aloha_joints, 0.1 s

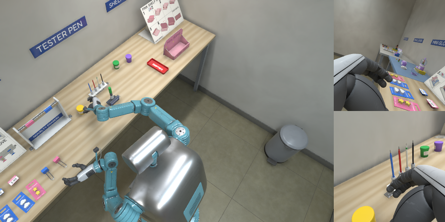R joints 98 20 -67 88 20 -96 134, 754 -128 917, 68 29 -67, 40 -92 0, 75, tips 15 1 124, 21 91 126, 4 92 125. L joints 47 -1 -39 132 -82 -116 93, 520 239 942, 86 34 -37, 27 -94 -21, 70, tips 15 -5 124, 21 -89 126, 4 -89 125. Torso joints 110. Base. Camera -46 304 2143, 25 -47 -84, -84 -54 5
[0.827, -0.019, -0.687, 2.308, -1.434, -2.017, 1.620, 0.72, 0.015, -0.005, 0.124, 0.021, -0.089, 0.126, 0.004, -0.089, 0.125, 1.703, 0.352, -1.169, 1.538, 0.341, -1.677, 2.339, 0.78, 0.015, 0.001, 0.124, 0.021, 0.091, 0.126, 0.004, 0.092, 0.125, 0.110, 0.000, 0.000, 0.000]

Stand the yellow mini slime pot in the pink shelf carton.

[0.826, -0.018, -0.687, 2.307, -1.433, -2.017, 1.622, 0.73, 0.015, -0.004, 0.124, 0.021, -0.090, 0.126, 0.004, -0.089, 0.125, 1.683, 0.301, -1.192, 1.420, 0.308, -1.593, 2.345, 0.71, 0.015, 0.005, 0.124, 0.021, 0.088, 0.126, 0.004, 0.087, 0.125, 0.110, 0.000, 0.000, 0.000]
